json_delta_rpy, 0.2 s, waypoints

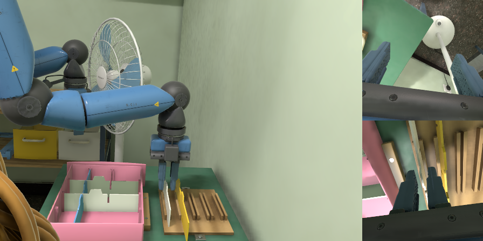R 496 -223 67, 0 0 -100, 93 -36 -1, 18. L 341 120 129, 0 0 -100, 0 100 0, 94. Base. Camera 110 -971 457, 47 85 -26, 88 -46 8

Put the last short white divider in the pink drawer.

{"right": {"position": {"x": 0.0, "y": 0.0, "z": -12.0}, "rotation": {"roll": -0.1, "pitch": -0.3, "yaw": 0.5}}, "left": {"position": {"x": -0.1, "y": 0.0, "z": -0.5}}, "base": {"forward": -0.1, "left": 0.2, "turn_left": 0.0}}
